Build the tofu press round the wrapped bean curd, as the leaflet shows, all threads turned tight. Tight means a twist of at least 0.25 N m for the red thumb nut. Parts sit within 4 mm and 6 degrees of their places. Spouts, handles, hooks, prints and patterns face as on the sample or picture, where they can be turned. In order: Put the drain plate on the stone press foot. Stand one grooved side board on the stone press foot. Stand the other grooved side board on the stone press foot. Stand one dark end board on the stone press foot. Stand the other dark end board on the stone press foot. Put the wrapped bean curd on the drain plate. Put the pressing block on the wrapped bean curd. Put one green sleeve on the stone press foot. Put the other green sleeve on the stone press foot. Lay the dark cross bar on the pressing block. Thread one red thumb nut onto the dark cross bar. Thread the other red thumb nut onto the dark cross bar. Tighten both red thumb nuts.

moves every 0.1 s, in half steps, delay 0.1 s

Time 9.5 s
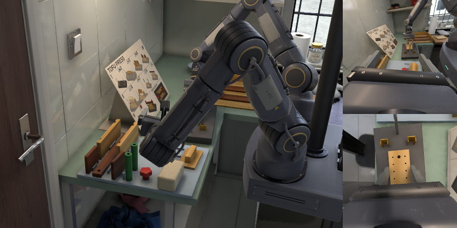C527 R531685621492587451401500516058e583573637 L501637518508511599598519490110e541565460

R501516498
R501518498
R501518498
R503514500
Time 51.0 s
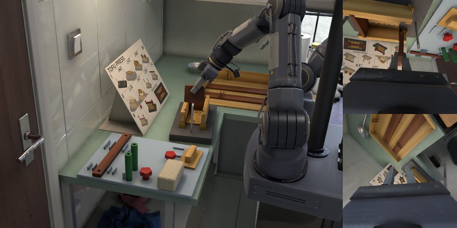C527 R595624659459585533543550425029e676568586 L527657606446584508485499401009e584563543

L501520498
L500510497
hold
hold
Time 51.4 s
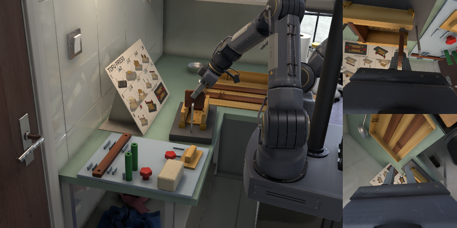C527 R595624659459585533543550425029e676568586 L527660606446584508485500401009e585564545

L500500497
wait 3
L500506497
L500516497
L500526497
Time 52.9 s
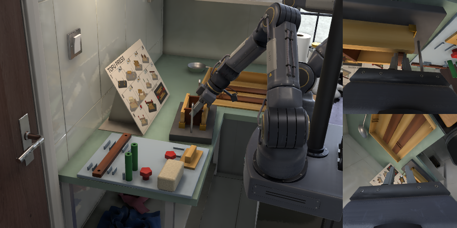C527 R595624659459585533543550425029e676568586 L526680606446584508485500401009e586573555

hold
L500500497
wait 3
L500500497500502500516
hold
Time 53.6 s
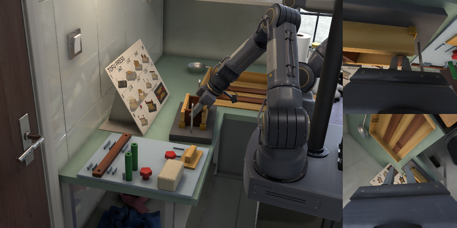C527 R595624659459585533543550425029e676568586 L526681606446584508485500401009e587574556

L500500497500500500500
hold
hold
hold
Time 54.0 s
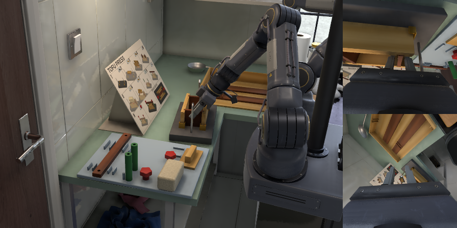C527 R595624659459585533543550425029e676568586 L526681606446583509484500401025e587574556

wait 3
L501488498
L501474498
L501452498502496497500
L500434497507490495500
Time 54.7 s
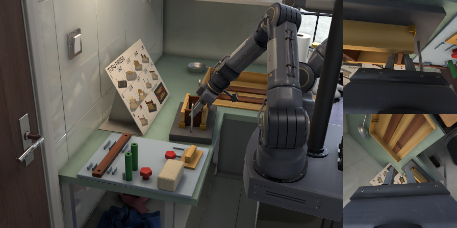C527 R595624659459585533543550425029e676568586 L527678606446583509484500401025e587573554

L499420494510482490500
L500414487514474486540e469452442
L497412475515470484540
L492422458512470484540
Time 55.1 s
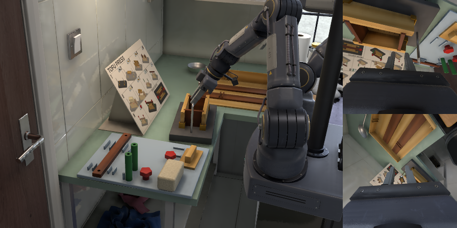C527 R595624659459585533543550425029e676568586 L527663605451587508497507400025e582564544

L489444440512470484540
L484468426512470484540
L480498415511470486528
L480518410511468483500
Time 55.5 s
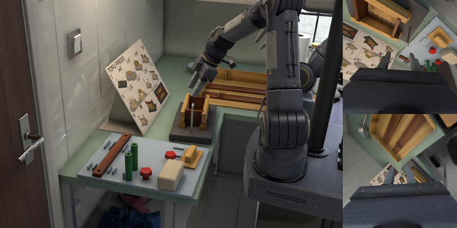C527 R595624659459585533543550425029e676568586 L524651594459591507519516403058e578555531

L480530410511468483500
L480536413510468485500
L480538413507466485500
L481538411507464485500
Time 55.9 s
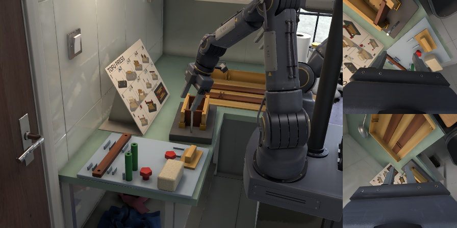C527 R595624659459585533543550425029e676568586 L520656576468595506543520412072e573552521

L483536412507466485500
L481538411505466484500
L480538410505466484500
L481538411505466484500
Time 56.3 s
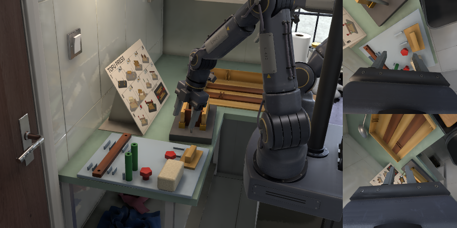C527 R595624659459585533543550425029e676568586 L516664558478598503566517427072e566551516

L481538411504466485500
L481538411501464486500
L481536414501464486500
L481536414501464486500
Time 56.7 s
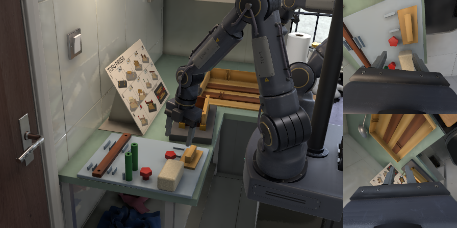C527 R595624659459585533543550425029e676568586 L511672540489599502583511446072e557552510

L484532421500470487500
L487526436497476490500
L491518457498482493500
L494510472498488496500
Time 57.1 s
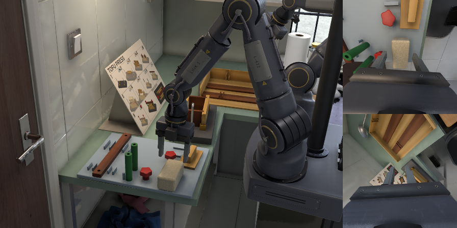C527 R595624659459585533543550425029e676568586 L508679524498600500594502466072e548555507

L498504486
hold
hold
hold
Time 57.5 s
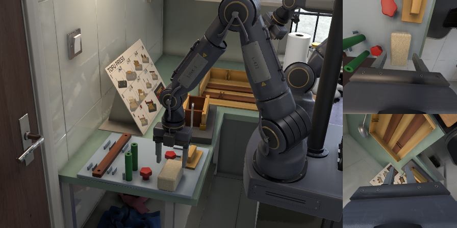C527 R595624659459585533543550425029e676568586 L507681520500600500596500471072e546556506

L501508498
L500518497
L500524497
L500524500501500498497
L500516500
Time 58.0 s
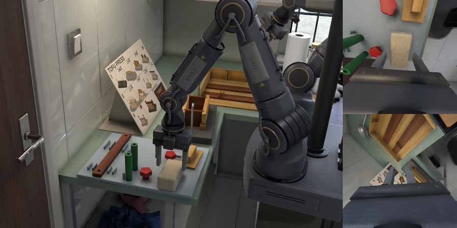C527 R595624659459585533543550425029e676568586 L507684520500600499596500471072e544557508

hold
L501500498502500501496
hold
hold
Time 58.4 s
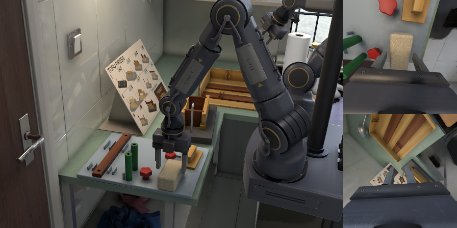C527 R595624659459585533543550425029e676568586 L507686520500600500596500471072e542558508

L500500500500500500497
hold
L501498498500500500497
L501498498
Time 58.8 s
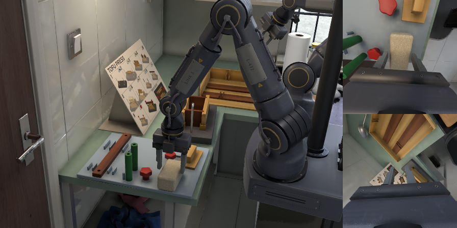C527 R595624659459585533543550425029e676568586 L507686520500600500596500471065e542558508

L501498498500500500497
hold
L501500498500500500497
hold
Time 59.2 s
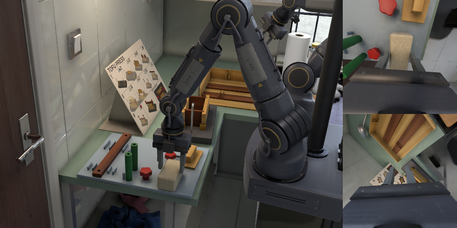C527 R595624659459585533543550425029e676568586 L507686520500600500596500471059e542558508

hold
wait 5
L501490498
L500474500
L500450503
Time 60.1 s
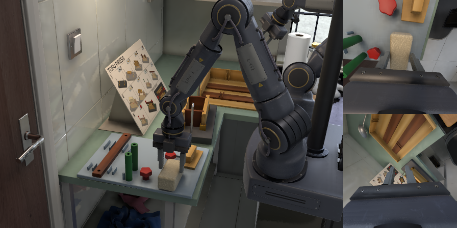C527 R595624659459585533543550425029e676568586 L507685520500600500596500471057e542558508

L503430510500498500500
L508416532
L512414556500496500500
L519420576
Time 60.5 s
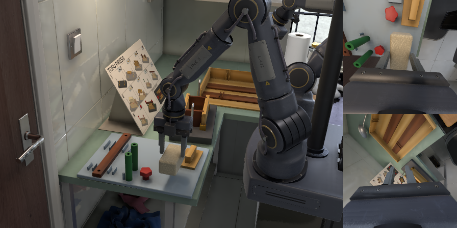C527 R595624659459585533543550425029e676568586 L508669526500600500596500472057e555552503

L522430589500496500500
L522438594
L521446596502496501500
L523450600
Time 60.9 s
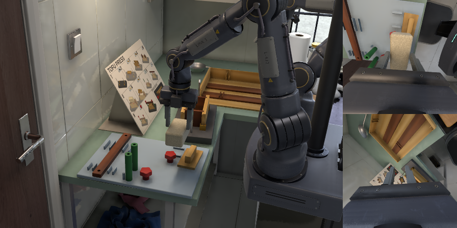C527 R595624659459585533543550425029e676568586 L512657543500600500597500474057e561550506

L525454601500498500500
L525458601500496500500
L523458603
L523462600502498501500
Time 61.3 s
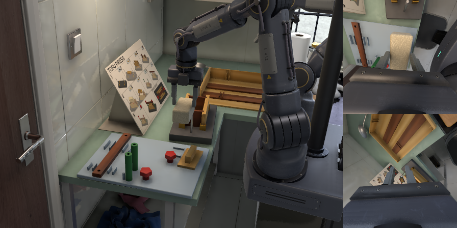C527 R595624659459585533543550425029e676568586 L517648564500600500597500477057e566551515

L525462604503498500500
L525468601501496498500
L525472604500496500500
L525478607502496501500
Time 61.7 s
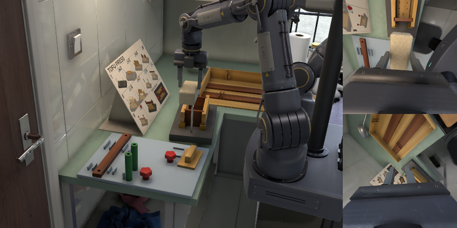C527 R595624659459585533543550425029e676568586 L523640589500600500598500480057e568556530

L525486607
L525500604502498501500
L523518603500496500500
L520540587
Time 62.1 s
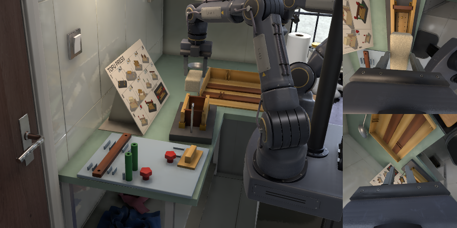C527 R595624659459585533543550425029e676568586 L528640609500600500598500481057e569563542

L513558567503498500500
L510570541503498500500
L505570519
L502556504502498501500
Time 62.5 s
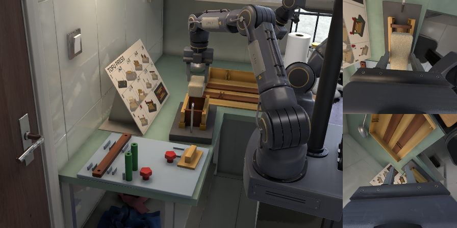C527 R595624659459585533543550425029e676568586 L531653622501600500599499483057e568574554

L500534497
L500512497
hold
L501496498
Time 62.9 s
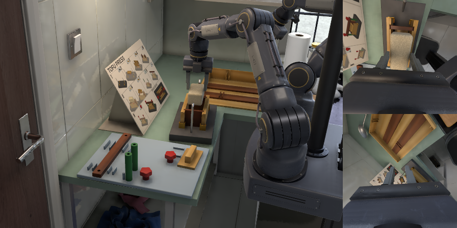C527 R595624659459585533543550425029e676568586 L531660623500600501599500484057e567577557

hold
L501498496
L501504496
L501510496
L502516497
L502520497
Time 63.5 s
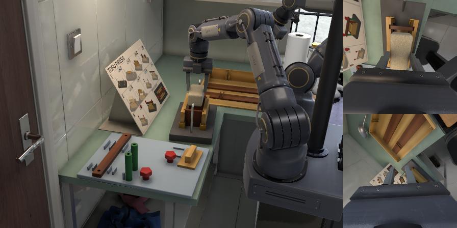C527 R595624659459585533543550425029e676568586 L531661622500600501599500484057e567577557

L501526496
L500530497
L500534497
L501534498
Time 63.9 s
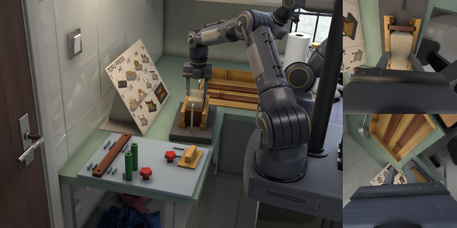C527 R595624659459585533543550425029e676568586 L531667622500600501599500484057e567579558

L501528498
L501516498
L501506496
hold
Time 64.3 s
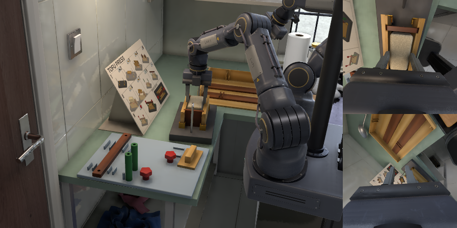C527 R595624659459585533543550425029e676568586 L531674622500600501599500484057e566582560

hold
hold
L501498498500500500507
hold
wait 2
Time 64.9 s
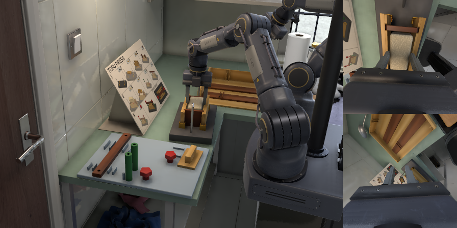C527 R595624659459585533543550425029e676568586 L531674622500600501599500484057e566582560

hold
hold
hold
hold
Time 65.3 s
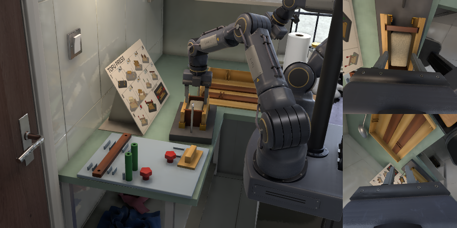C527 R595624659459585533543550425029e676568586 L531674622500600501599500484064e566582560

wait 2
L501488498
L502478497
L513468490503500500500
L527468478507502498477
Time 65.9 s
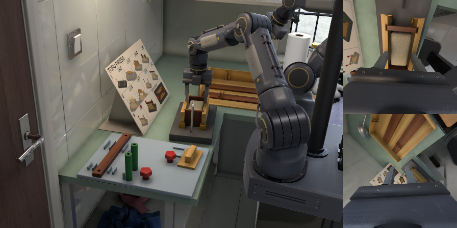C527 R595624659459585533543550425029e676568586 L531672622500600501599500484064e567581560

L548470459511504496500
L563478440512504497500
L566488423514504496500
L557498412514506496500
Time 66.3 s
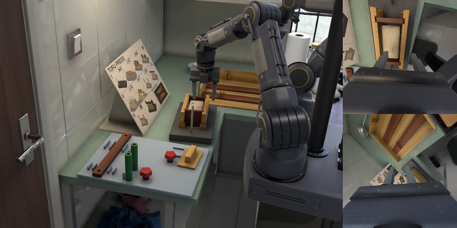C527 R595624659459585533543550425029e676568586 L542666613502600509598500481051e573566546

L534506402514506496500
L512510397514506496500
L486516395514504496500
L467518400514504496500
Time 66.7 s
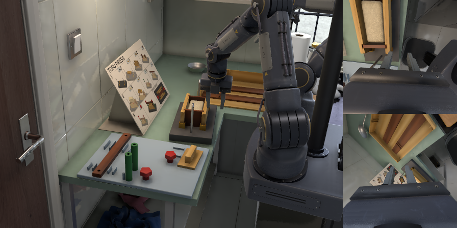C527 R595624659459585533543550425029e676568586 L548667596505598518597499478041e572557533

L454518407514504496500
L446520411514506496500
L439522413514506496500
L437522415512506497500
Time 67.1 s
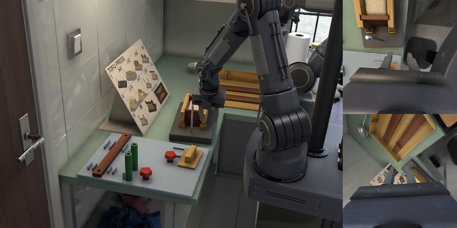C527 R595624659459585533543550425029e676568586 L539671576509596528597498474041e558554518

L443522414514504498500
L450526415514504498500
L462528422512504497500
L475528435510504497500
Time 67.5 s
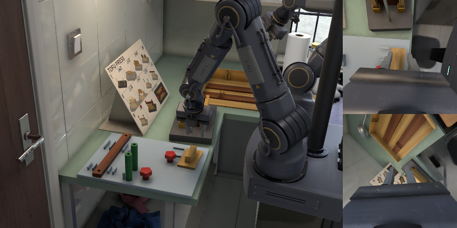C527 R595624659459585533543550425029e676568586 L527676559512592538596499471041e543557502

L486526456508502499500
L494520475
L499512489
hold
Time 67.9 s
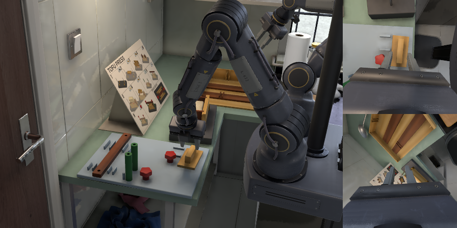C527 R595624659459585533543550425029e676568586 L523682549514589543595500469041e535561492

hold
hold
L502508504
L505518509
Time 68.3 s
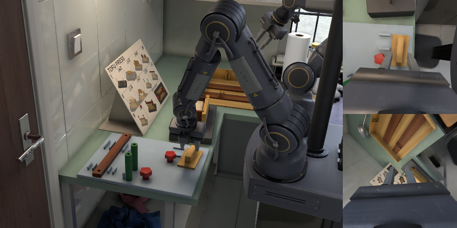C527 R595624659459585533543550425029e676568586 L523682549514589543595500469041e535561492

L506532515
L508540519
L506536518
L504526514500500500474
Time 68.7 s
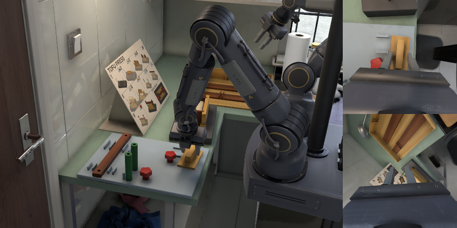C527 R595624659459585533543550425029e676568586 L524689552514589542595500469041e529565496

L502514507
hold
hold
L501500498
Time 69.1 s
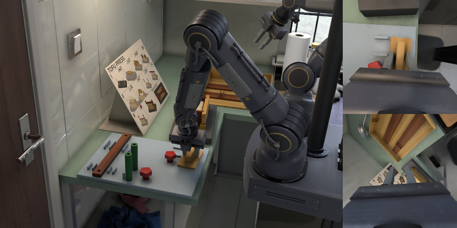C527 R595624659459585533543550425029e676568586 L524692554514590542595500469026e526569497

hold
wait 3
L501490498
L501476498
L503452500
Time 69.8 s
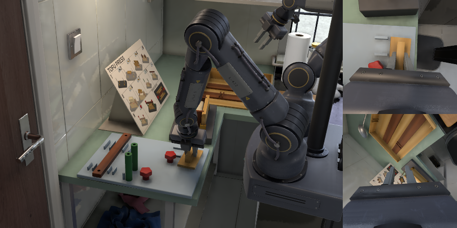C527 R595624659459585533543550425029e676568586 L524691553514590542595500469020e526568497

L502428501
L499408507502498501500
L502398514500496500500
L504396527500496500500
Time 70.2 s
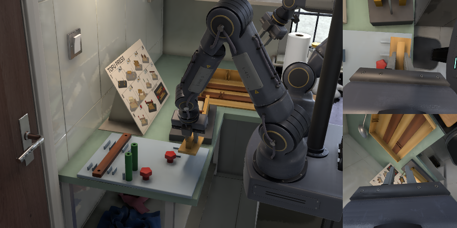C527 R595624659459585533543550425029e676568586 L524676554513589543595500470020e539559496

L505398539500496500500
L505408558500496500500
L507420572501494498500
L507438587501494498500e512496527
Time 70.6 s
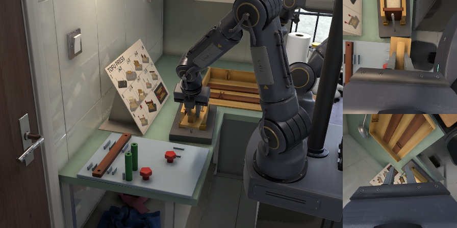C527 R595624659459585533543550425029e676568586 L526654566512590543596500474020e556551494

L508454596
L511472606500496500500
L510486607502494501500
L511498606
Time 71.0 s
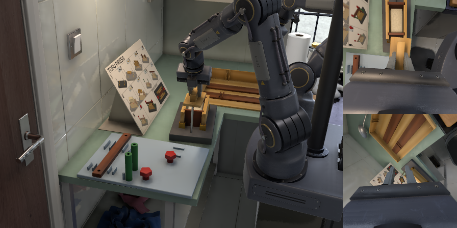C527 R595624659459585533543550425029e676568586 L528647585511590543597500476020e556551502

L511504606502496501500
L511512608500496500500
L511520606500494500500
L509536594503494500500
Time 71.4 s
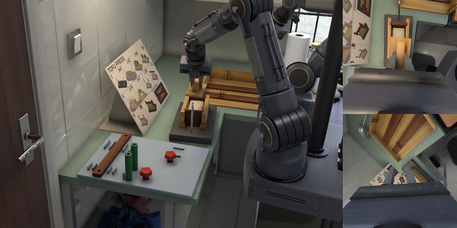C527 R595624659459585533543550425029e676568586 L530650610509590543598500480020e556557525

L507548582
L504560557502496501500
L502562532
L500550510
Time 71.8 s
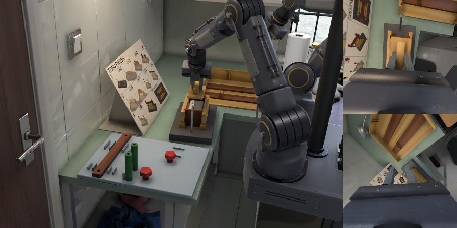C527 R595624659459585533543550425029e676568586 L532660623508590544598500483020e555564537

L499532502
L500514497
hold
hold
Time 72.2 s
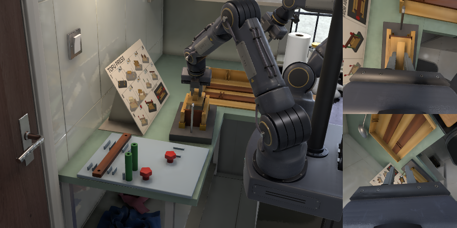C527 R595624659459585533543550425029e676568586 L531666624507589544599500483020e553567541

L501498496
L501500496
L501506496
L501514496
L501520496
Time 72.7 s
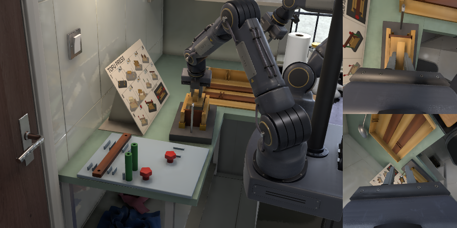C527 R595624659459585533543550425029e676568586 L532667624507590544599500483020e553568541

L500522497
L500520497
L500516497
L500510497
